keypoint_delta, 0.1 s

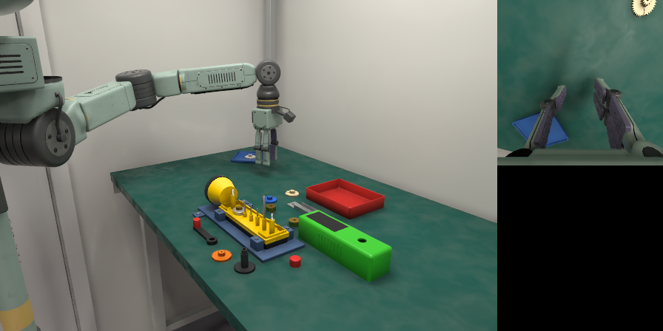R 54 320 1056, 1 100 0, -57 0 -82, 48. Base. Camera 376, 0 31 95, 100 2 0

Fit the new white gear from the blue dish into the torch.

R482501552490500507512500495 B500500500
